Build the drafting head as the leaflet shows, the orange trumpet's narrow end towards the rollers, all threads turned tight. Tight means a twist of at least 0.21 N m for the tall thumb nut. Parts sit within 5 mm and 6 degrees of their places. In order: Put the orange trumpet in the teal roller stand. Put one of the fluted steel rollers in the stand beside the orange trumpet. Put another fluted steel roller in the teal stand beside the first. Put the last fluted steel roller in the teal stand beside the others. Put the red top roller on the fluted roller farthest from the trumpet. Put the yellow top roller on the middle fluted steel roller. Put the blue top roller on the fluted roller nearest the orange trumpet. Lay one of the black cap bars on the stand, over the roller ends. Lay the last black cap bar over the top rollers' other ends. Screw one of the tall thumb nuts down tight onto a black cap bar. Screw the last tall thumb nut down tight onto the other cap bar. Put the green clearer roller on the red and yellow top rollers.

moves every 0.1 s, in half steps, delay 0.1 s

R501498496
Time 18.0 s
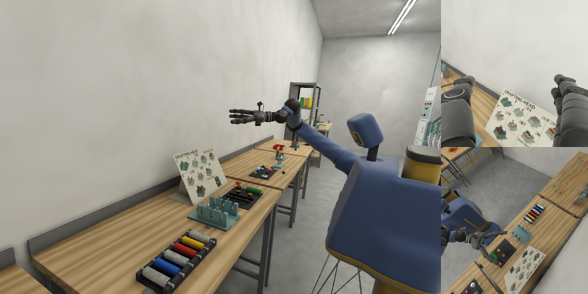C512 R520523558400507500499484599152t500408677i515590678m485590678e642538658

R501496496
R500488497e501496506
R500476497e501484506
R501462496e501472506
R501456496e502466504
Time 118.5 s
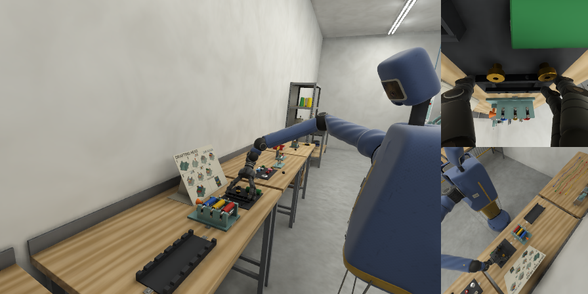C512 R538639567470576443585494447143t500411678i515585680m485567684e669526606

Rt500527506m500508496
Rm500518496
Rm500518496
Rm500517495
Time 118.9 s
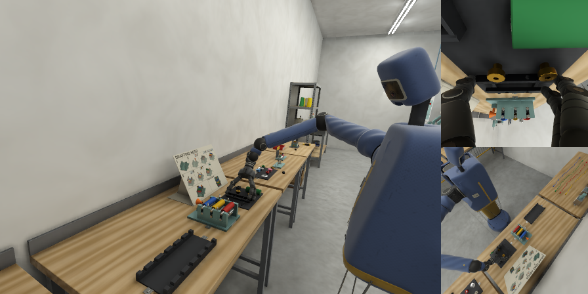C512 R538639567470576443585495447145t500412678i515586680m485572682e669526606

Rm500514495
Rm500512496
hold
Rm500506498
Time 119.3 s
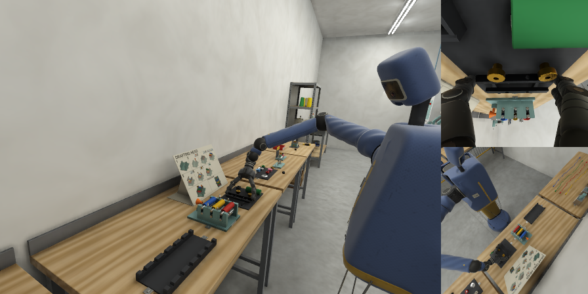C512 R538639567470576443585495447152t500411677i515586680m485592676e669526606

hold
Rm500505498
hold
hold
R505480493
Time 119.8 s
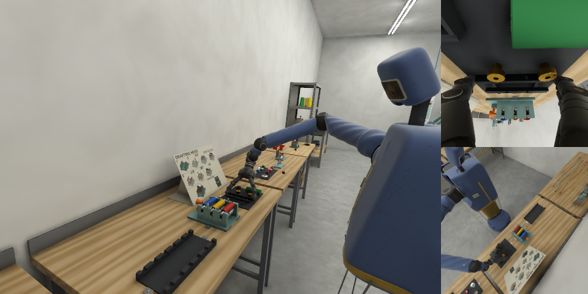C512 R538639567470576443585495447152t500411677i515585680m485600674e669526606

R505458493500502497500
R500430497491518489500t500522505i500475506
R498412499480534476500t500518504i500472507
R498406499472550463500i500471507e520494499
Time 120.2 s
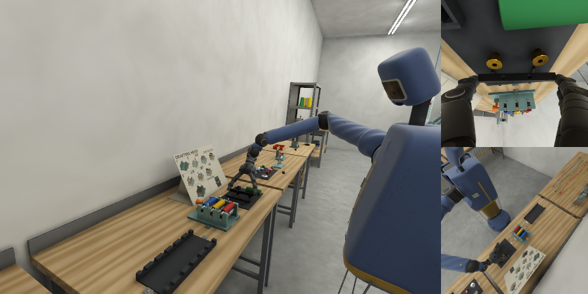C512 R539629566469576442580487441152t500418679i515590678m485601674e672524606

R495406497465560456500e522498501
R491416489463564452500e518508503
R488426479460564450500e512518504
R481442465461564448500e504524505
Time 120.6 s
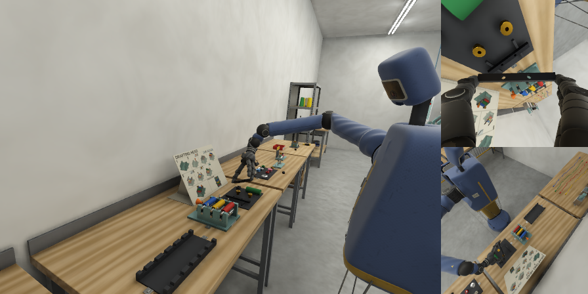C512 R538611565467572438539451422152t500417679i515589678m485601674e677523606

R476456454459564447500e498534506
R473474444458562448500e494542505
R471486440458560448500
R471494440458558446500
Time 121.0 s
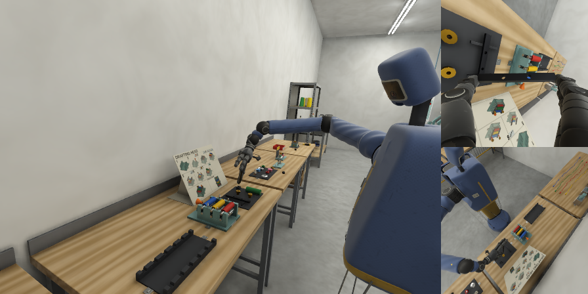C512 R533604556465566434480426436152t500417679i515589678m485601674e677529607

R471496440456558444500
R471498440456558444500e483556503
R471498438456556444500e482554502
R469496436456554444500e479550502
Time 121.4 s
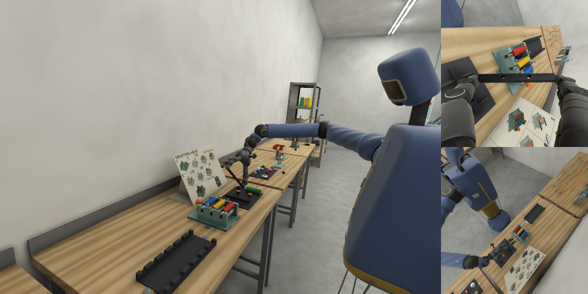C512 R527604544462561430431431477152t500417679i515589678m485601674e673539607

R468500434455554442500e476554500
R465502431454552441500e471560496
R465510429453550442500e468564497
R468530431456546444500e474570492
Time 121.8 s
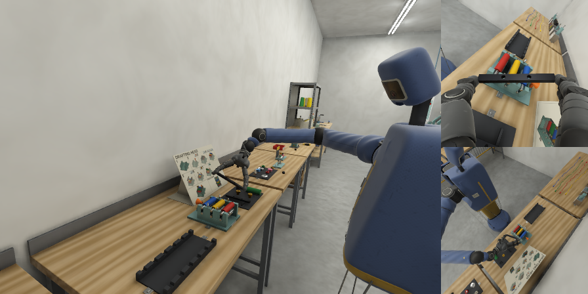C512 R520604530460555427409468525152t500416679i515589678m485601674e667549607

R474550440460542450500e473570493
R483560461473528466500e486562492
R493552485487514484500
R501530496496506495500
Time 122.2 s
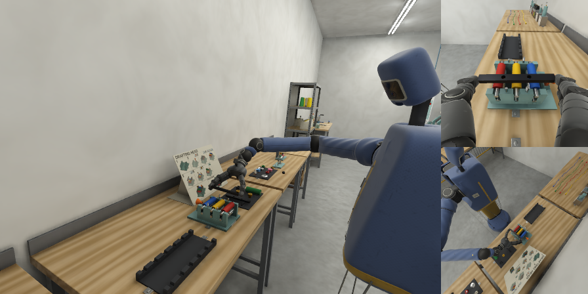C512 R515614520458550424414505551152t500416679i515589678m485601674e662562605

R502508497498502499500
hold
hold
R500498497
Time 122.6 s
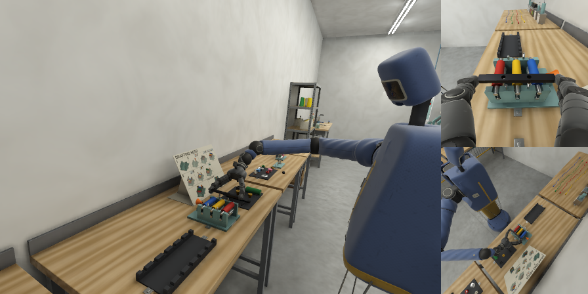C512 R515617520458550424415507552152t500416679i515589678m485601674e662565605

R498498499506498499500
R497498500508498499500
R497500500
R501504498
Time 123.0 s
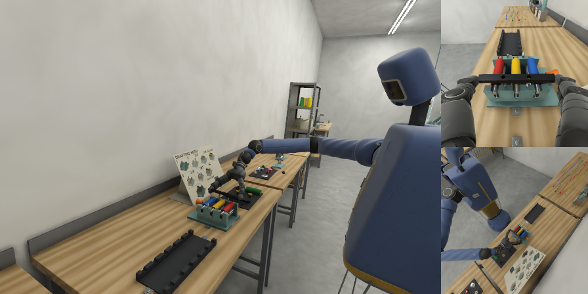C512 R514618520459553426415506552152t500416679i515589678m485601674e660564605

R501506498
R501506498
R500506497
R501506496
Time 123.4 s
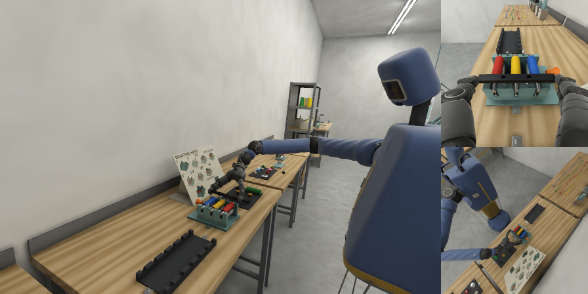C512 R515620521459553426415506552152t500416679i515589678m485601674e660564605

R501506496
R501506498
R501506498
R500506497
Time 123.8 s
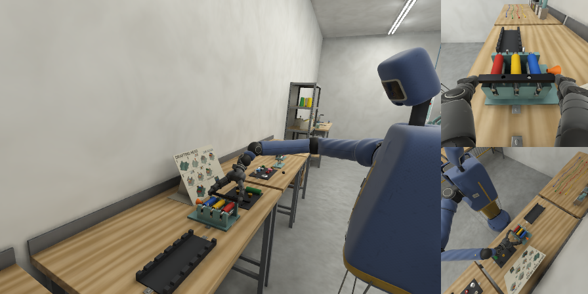C512 R514621521459553426414506551152t500416679i515589678m485601674e660565605

R500506497
R500506497
R501508496
R501508496
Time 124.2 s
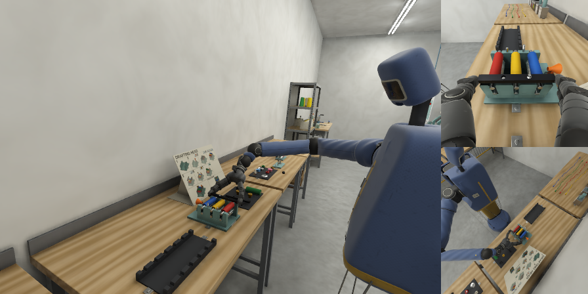C512 R514623521459553426414506551152t500416679i515589678m485601674e660566605

R500506497
R500506497
hold
R500496497
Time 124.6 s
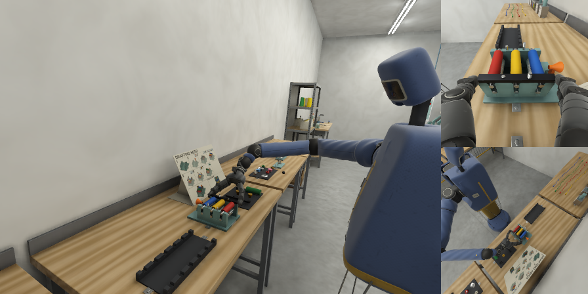C512 R514625521459553425414506551152t500416679i515589678m485601674e660567605

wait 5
R501498496502500501500t500518504i500473507
Rt500509502i500487504
R501496496t500499500i500500501
R500496497t500499500i500501500
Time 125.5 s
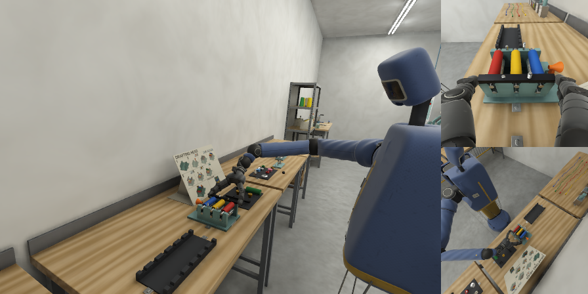C512 R514625520459553426415506551152t500416679i515589678m485601674e660567605

R498494499
R498494499
R498492499
R498488499t500501501
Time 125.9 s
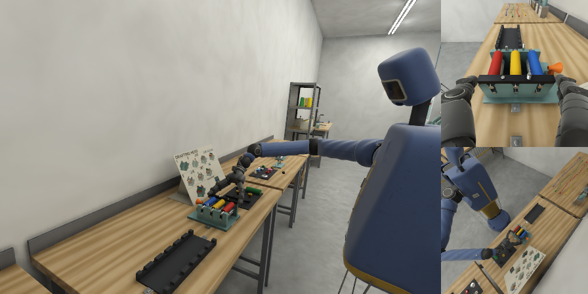C512 R514624521459553426414506551152t500414678i515591678m485601674e660567605

R498478499i500498501
R498468499t500502501i500499500
R500462497t500502501
R501474496t500498500m500497502
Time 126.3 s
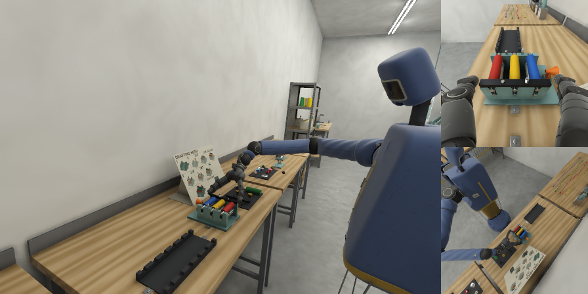C512 R514619521459553426415506552152t500415679i515589678m485601674e660565605

Rt500495498i500501500m500494503
Rt500494498m500492504
R501498498t500496498m500493503
R501494498t500501499i500496500m500491502
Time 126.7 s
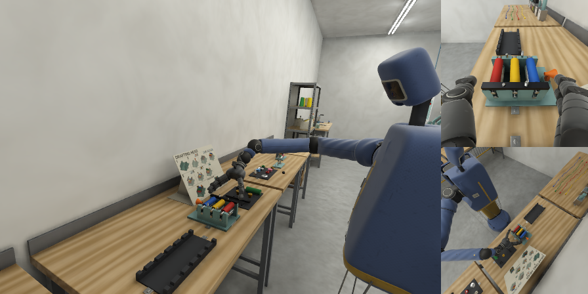C512 R514617521459553426415506552152t500410678i515590678m485595677e660564605

R501484498t500511499i500488500m500485501
R503472500502498501500t500510499
R509464511512492504500t500509499i500490499m500489499
R514462525525486510500t500507499i500490499m500489499e501438506
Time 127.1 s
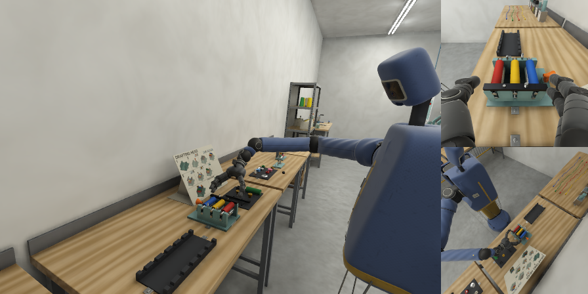C512 R515613522460555427413503550135t500420677i515578678m485578678e660561605

R520470538536478515500t500507500i500489500m500488500
R521480547545470517500t500506500i500488500m500487500
R521488549547464516500t500507500i500488500m500487500
R519494545548462515500t500507500i500488500m500488500
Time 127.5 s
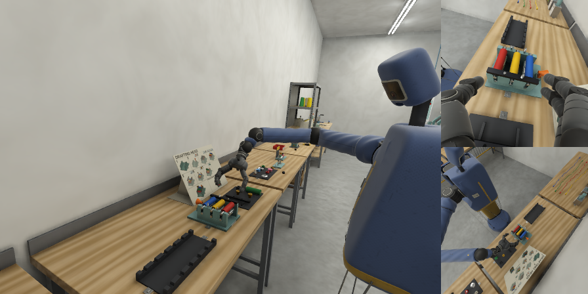C512 R518609531464567435407483534115t500427677i515566678m485565678e660549606

R519498543548460512500t500508500i500488500m500487500
R517496542546458511500t500508500i500488500m500487500e468416487
R516496540546456508500t500509500i500488500m500488500e464418485
R514498539544454507500t500509500i500488500m500488500
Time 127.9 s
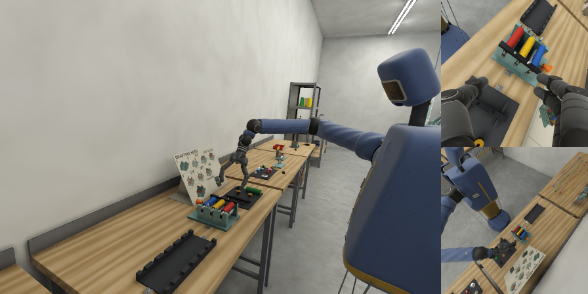C512 R522610541473582450405468498091t500437677i515551678m485550678e655533604

R515502538544452504500t500510500i500488500m500488500
R516508536543452501500t500510500i500488500m500488500
R516512536541450497500t500510500i500490500m500495500
R516520533540450496500t500512500i500495500m500495500e448446473
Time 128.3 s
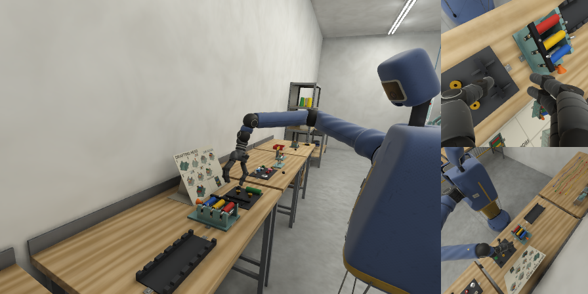C512 R526611550483594469414471457066t500448677i515538678m485536678e648519601

R512532528536448494500t500512500i500496500e442454471
R508542523535448493500t500512500i500498500e436464469
R507550515531454490500t500502500i500496500m500497500
R504550505526462491500t500508498i500492498m500492498
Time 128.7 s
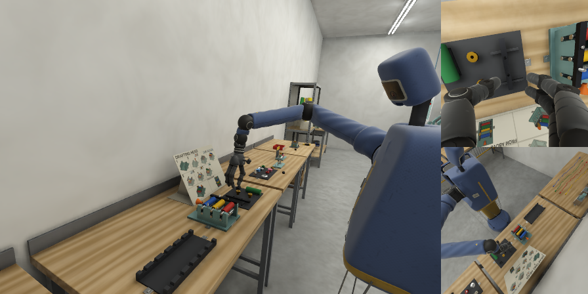C512 R528619557494599489436488424048t500462677i515533678m485533678e637510595

R501544498517474493500t500503499i500499500m500499500
R501534496511484495500t500510498i500496499m500495499
R501518496t500501501i500504501m500504501
R501504496503498500500t500499501
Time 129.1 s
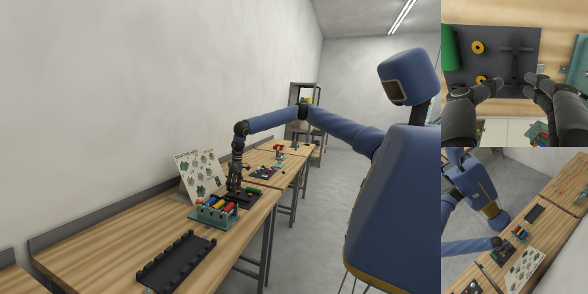C512 R529628557500600499450499414038t500468675i515529677m485529677e628509591

hold
hold
Ri500501500
hold
R501506498t500505500i500495500m500495500
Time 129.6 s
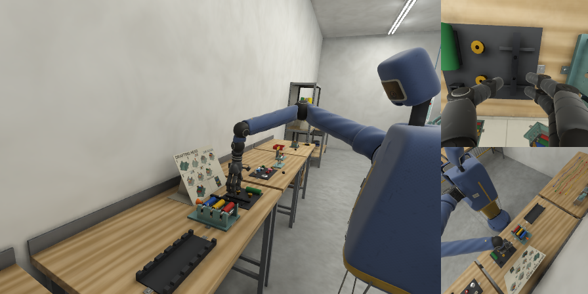C512 R529628557500600500450500413043t500466677i515532678m485532678e627509591

R501518498i500495500
R501528498t500505500i500495500
R500532497i500498500m500499500
R501534498t500508498i500494499m500494499
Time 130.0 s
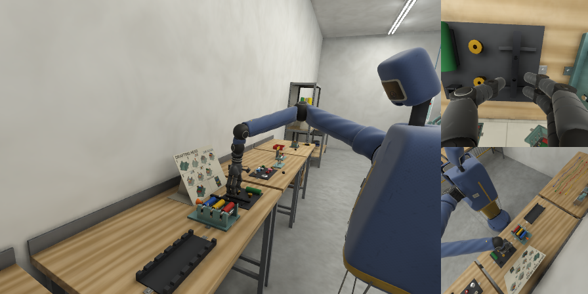C512 R529632557500600500450500413035t500471676i515528678m485528678e627511591

R501530498t500502500i500498500m500499500e492518501
R502520497t500507498i500494499m500494499
R501508496500498500500t500498501i500501501m500501501
hold
